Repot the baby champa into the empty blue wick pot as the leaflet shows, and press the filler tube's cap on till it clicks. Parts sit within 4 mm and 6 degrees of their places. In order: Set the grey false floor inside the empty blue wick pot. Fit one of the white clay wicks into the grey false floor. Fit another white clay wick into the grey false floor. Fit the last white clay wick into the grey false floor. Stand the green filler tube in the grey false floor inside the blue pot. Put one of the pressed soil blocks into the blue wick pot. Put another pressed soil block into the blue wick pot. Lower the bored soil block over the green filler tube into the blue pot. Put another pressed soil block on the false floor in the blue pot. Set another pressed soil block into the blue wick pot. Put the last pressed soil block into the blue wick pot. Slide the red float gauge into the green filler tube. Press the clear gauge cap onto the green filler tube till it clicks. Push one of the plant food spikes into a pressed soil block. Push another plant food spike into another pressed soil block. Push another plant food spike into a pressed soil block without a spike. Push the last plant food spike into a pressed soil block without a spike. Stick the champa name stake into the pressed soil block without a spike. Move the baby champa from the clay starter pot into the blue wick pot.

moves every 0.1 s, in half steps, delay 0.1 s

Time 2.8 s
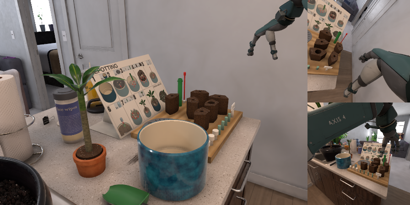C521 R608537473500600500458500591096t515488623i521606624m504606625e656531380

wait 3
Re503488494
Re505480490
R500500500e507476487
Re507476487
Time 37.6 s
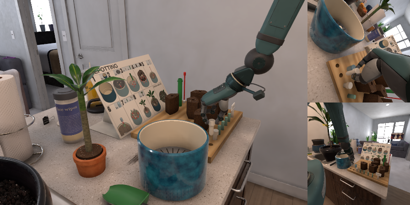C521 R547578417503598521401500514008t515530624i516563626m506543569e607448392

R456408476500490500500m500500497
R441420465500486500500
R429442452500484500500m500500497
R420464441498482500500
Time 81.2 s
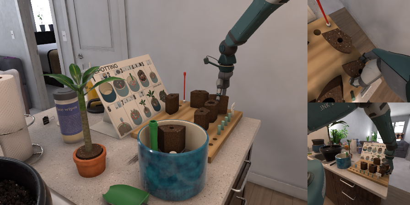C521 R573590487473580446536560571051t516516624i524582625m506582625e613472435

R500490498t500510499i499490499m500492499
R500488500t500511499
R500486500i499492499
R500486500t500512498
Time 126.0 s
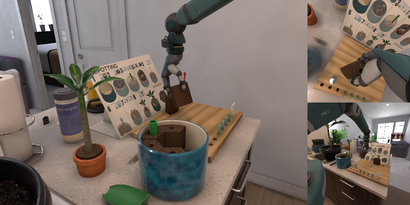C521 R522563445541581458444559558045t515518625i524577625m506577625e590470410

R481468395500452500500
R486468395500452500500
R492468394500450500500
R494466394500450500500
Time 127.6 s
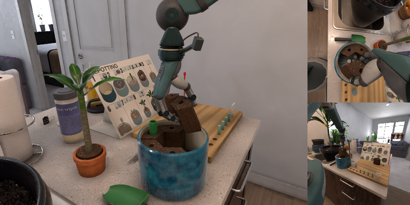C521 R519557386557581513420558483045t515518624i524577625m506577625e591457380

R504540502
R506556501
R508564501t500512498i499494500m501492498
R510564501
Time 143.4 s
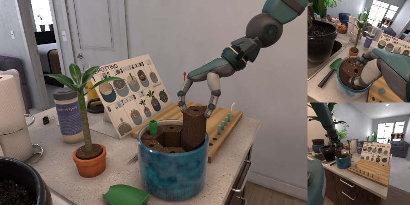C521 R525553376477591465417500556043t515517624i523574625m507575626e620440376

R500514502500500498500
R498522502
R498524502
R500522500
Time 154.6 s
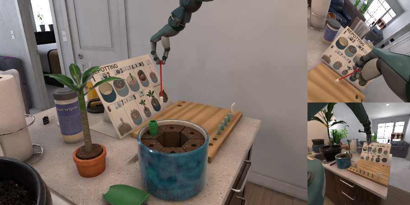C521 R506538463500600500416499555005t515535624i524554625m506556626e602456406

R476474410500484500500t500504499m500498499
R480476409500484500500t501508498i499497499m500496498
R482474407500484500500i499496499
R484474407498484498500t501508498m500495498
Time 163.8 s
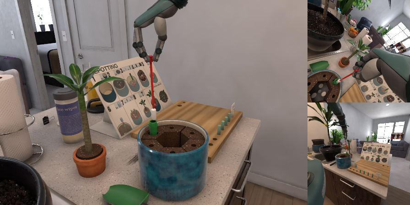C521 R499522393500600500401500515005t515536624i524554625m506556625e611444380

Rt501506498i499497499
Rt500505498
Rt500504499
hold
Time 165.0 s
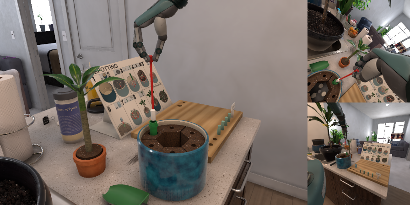C521 R499522393500600500401500515005t515535624i524554625m506556625e611444380

Rt501507498i499496499m500496499
Rm500496498
Rt500507498
R496500504t500506499i499497499m500497499
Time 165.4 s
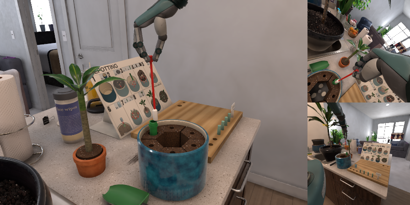C521 R499522393500600500401500515004t515536624i524553625m507555625e611444380

R491500507t500505499i499498499
R493500507m500498499
Rt500503499i499499499
Rt500502499m500499499
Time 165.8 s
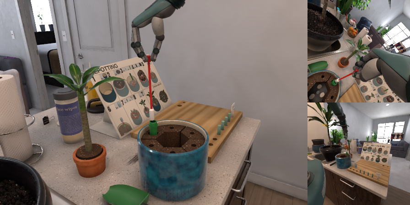C521 R497522394500600500401500516005t515536624i524554625m507556625e610444380

hold
R500500500t500504499m499498499
R504500500t501508498i500497499m499496499
R510500499t501509497i499496499m500496498
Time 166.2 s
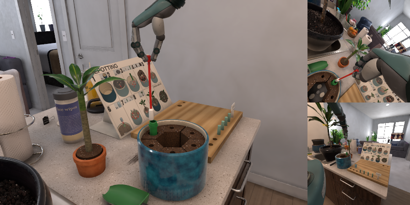C521 R497522394500600500401500516005t515535624i523554625m506556625e610444380

Rm500496498
Rt500507498
R500500500t500506498
hold
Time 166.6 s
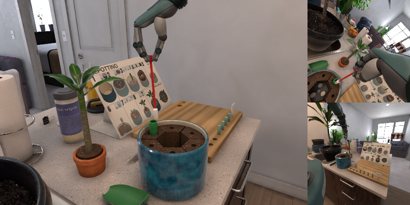C521 R498522394500600500401500516004t515536624i523554625m506555625e611444380

hold
hold
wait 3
Rt500508498
hold
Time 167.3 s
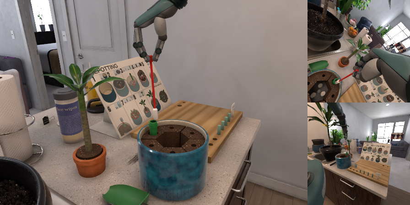C521 R499522394500600500401500516004t515536624i523554625m506555625e611444380

hold
hold
Rt500506498
Rm500497499
Rt499505499
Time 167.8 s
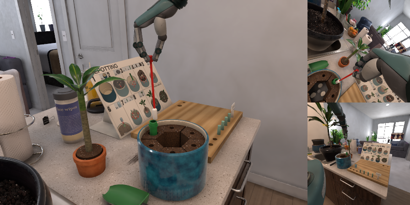C521 R499522394500600500401500516004t515536624i523554625m506555625e611444380

Ri500497499
hold
Rt500505498m500498499
Rt500503499i499498499
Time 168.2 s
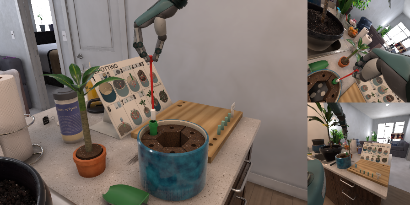C521 R499522394500600500401500516004t514536624i524554625m506556625e611444380

Rt500502499i499499499m500499499
Rt500503499m500498499
Rt500505499i500498500
Rt501508498i499496500m500496499
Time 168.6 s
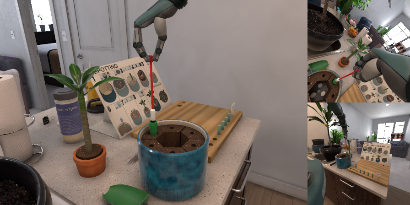C521 R499522394500600500401500516005t514535624i524554625m506556625e611444380

Ri499496499
Rt500506498
Rt500504499i499498499m500497499
Rt500503499i500498499m500498499
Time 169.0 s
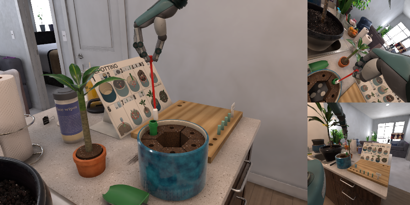C521 R499522394500600500401500516004t515536624i524554626m507556625e611444380

Rt500502499i500499499m500499499
Rt500501499
Rt500502499
Rt501506499i499498500m500497499
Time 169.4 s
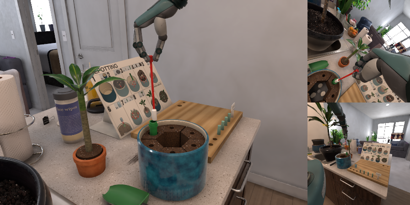C521 R499522394500600500401500516005t515535624i524554625m507556625e611444380

Rt501509498i499496499m499496498
hold
Rt501507498
Rt500506498
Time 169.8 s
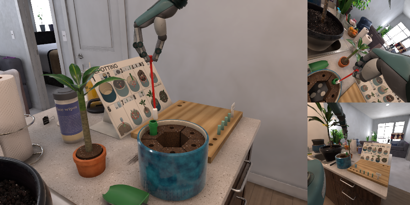C521 R499522394500600500401500516004t515536624i524554625m506555625e611444380

Rt500505499i499497499m500497499
hold
hold
Rt500504499m500498499
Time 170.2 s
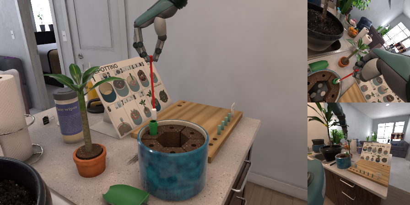C521 R499522394500600500401500516004t515536624i524554625m506555625e611444380

Rt500503499i499498499
Rt500502499m500499499
Rt500502499i500499499
Rt500503499
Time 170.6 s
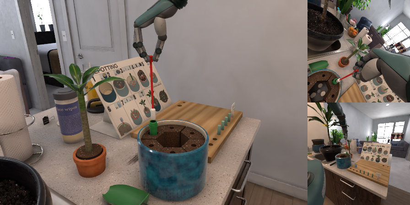C521 R499522394500600500401500516005t515535624i524554625m506556625e611444380

Rt501506498i499497499m500497499
Rt501508498i499496499m500496499
R500500496i499495499
R499500492t500508498
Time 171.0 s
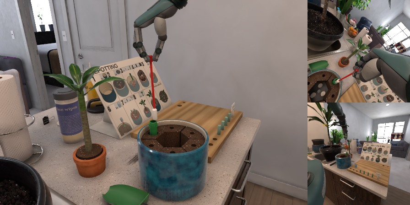C521 R498522394500600500401500516004t515536624i524554625m506555625e611444380

R499500492500498500500
Rt500506498i499497498
Rt500504499i499497499m500498499
Rt500503499i499498499
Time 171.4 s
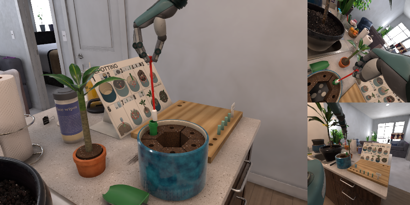C521 R498522392500600500401500515004t515536624i524553625m506555625e611444379

hold
Rt500503499
Rt500504499
Rt500505499
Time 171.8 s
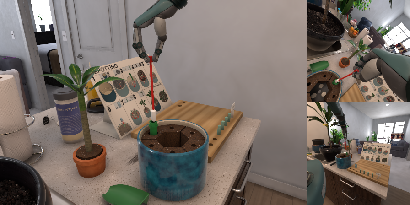C521 R498522392500600500401500515005t515535624i524554625m506555625e611444379

Rt500506498
hold
Rt500505499
Rt500505499i499496499m500497499
Rt501506498
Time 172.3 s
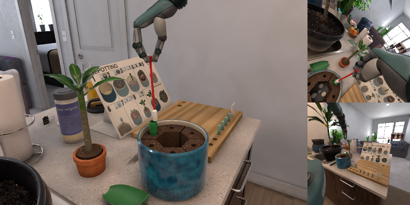C521 R498522392500600500401500515004t515536624i524554625m506556625e611444379

Rt500505498i499497499
Rt500504499
Rm500498499
hold
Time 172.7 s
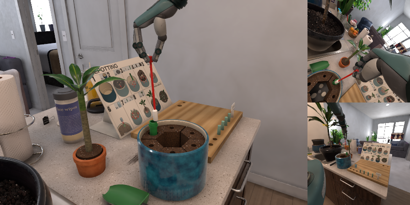C521 R498522392500600500401500515004t515536624i524554625m506555625e611444379

Ri500498499
Rt500504499
hold
Rt500503499i499498500
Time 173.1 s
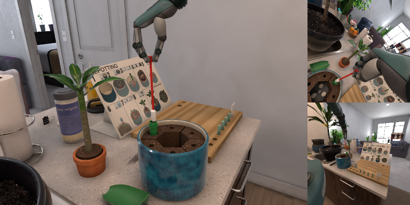C521 R498522392500600500401500515004t515536624i524554625m506555625e611444379

hold
hold
Rm500499499
Rt500502499
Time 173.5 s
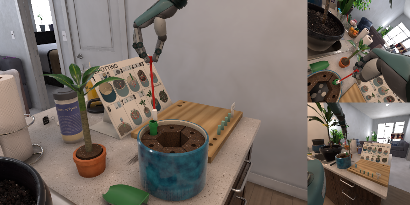C521 R498522392500600500401500515005t515535624i524554626m506555625e611444379

Ri500499499
Rt500503499
Rt501506499i500498499m500498500
Rt501509498i499496499m500496499
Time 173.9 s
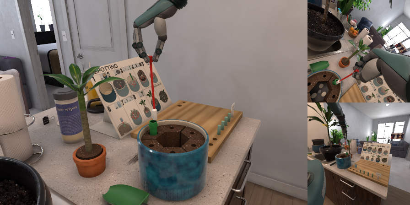C521 R498522392500600500401500515005t515535624i524554625m506556625e611444379

hold
Ri499495498
Rt500505499i499496499m500497499
Rt500503499i499497499
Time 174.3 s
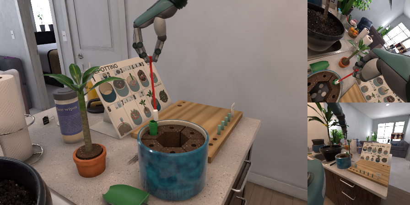C521 R498522392500600500401500515003t515536624i524553625m506555625e611444379

Rt500503499i499498499m500498499
Rt500502499
Ri500499499m500499499
Ri500499500
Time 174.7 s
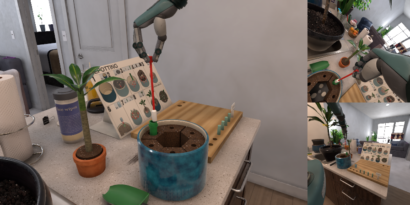C521 R498522392500600500401500515005t515535624i524553625m506555625e611444379

Rt501504499m500498499
Rt501507498i499497499m500497499
hold
Rt500505499
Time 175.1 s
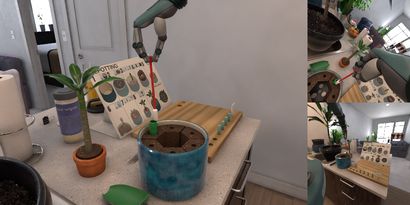C521 R498522392500600500401500515004t515536624i524554626m506555625e611444379

hold
hold
Rt500504499
Rt500503499i499498499m500498499
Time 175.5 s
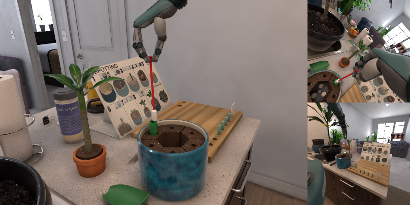C521 R498522392500600500401500515004t515536624i524553625m506555625e611444379

R500500502
R494500505t500503499
R493504507t500504499
R494510505500502500500t500505499
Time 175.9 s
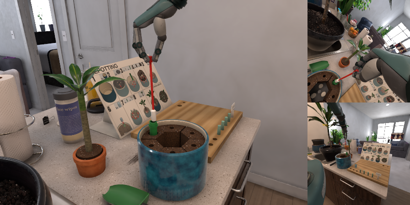C521 R498522393500600500401500515005t515535624i524554625m506555625e610444380

R498512502
R500508500
hold
Rt500504499
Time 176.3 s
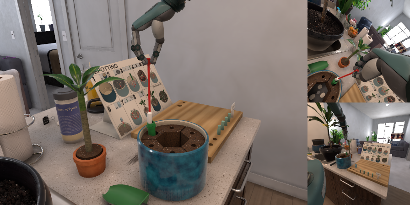C521 R497524393500600500401500516004t515536624i524553625m506555625e609445380

R500504500500500500500i500498500
R502500500
R502492500t500503499
R500486500
Rt500502499i499499499m500499499
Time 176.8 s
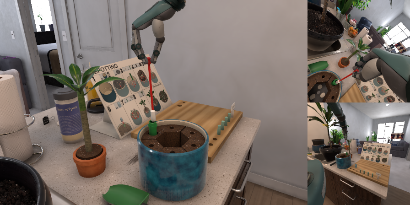C521 R497523393500600500401500516005t515535624i524553626m506555625e610444380

Rm500499500
hold
Rt501505499i499498500m500498500
Rt501508498i499496499m500496498
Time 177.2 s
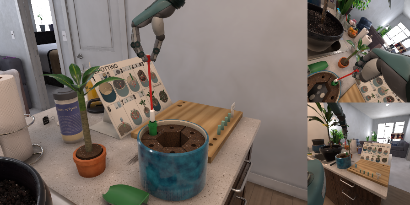C521 R497522393500600500401500515005t515535624i524554625m506556626e610444380

hold
Rt500505499
Rt500504499i500498499m500498499
Rt500503499
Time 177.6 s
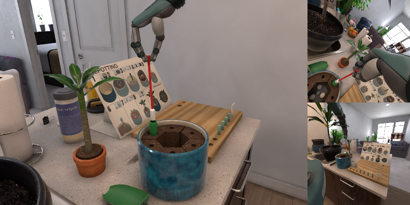C521 R497522393500600500401500515004t515535624i524553625m507555625e610444380

hold
Rt500502500i499499500
Rt501503499
Rt501504499i499498499
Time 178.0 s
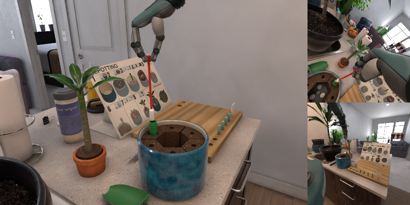C521 R497522393500600500401500515005t515535625i524554626m507555625e610444380

Rt500503499i500498499m500499499
hold
Rt500504499
Rt500505499m500498500
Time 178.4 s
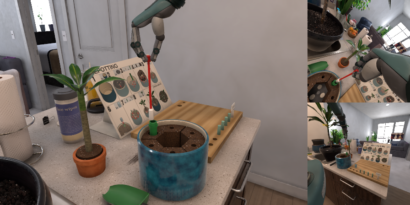C521 R497522393500600500401500515005t515535624i524554625m507556625e610444380

Rt500506498i499497499m499497499
hold
Rt500504499
hold
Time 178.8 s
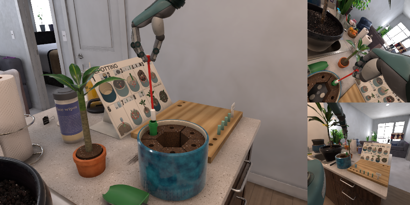C521 R497522393500600500401500515004t515536624i524554625m506555625e610444380

Rt501505499
hold
hold
Rt500504499
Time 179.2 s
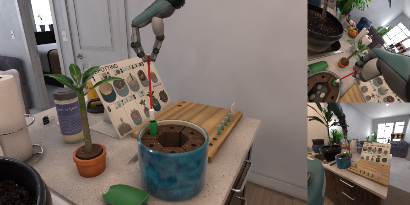C521 R497522393500600500401500515004t515536624i524554625m506555625e610444380

Ri499498499m500498499
Rt500503499
hold
Rt500504499
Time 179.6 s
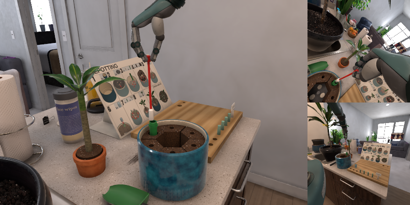C521 R497522393500600500401500515004t515535624i524554625m506555625e610444380

Rt500505499
Rt500506498i499497499
hold
hold
Rt500505499
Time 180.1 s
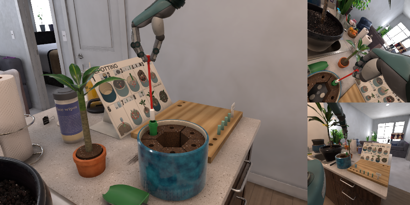C521 R497522393500600500401500515004t515536624i524554625m506555625e610444380

Rt500506498i499496499m500497499
Rt500507498
hold
R502500500t500506499
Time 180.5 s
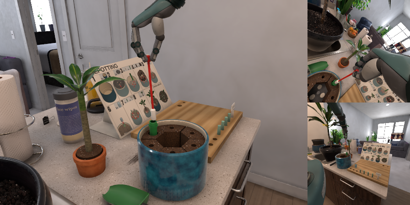C521 R497522393500600500401500515004t515536624i524554626m506555625e610444380

R504500502t500505499
R504500502t500504499
R504500502t500503499i500498499m500498499
hold
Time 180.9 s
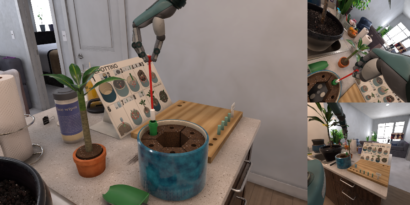C521 R498522394500600500401500516004t515536625i524554625m506555625e610444380

Rt500502499
Rm500499500
hold
Rt500505499m500498499
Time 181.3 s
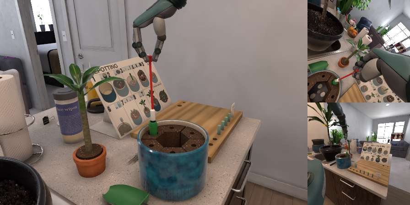C521 R498522394500600500401500516005t515535624i524553625m506555625e611444380

Rt500506499
hold
hold
Rt500504499
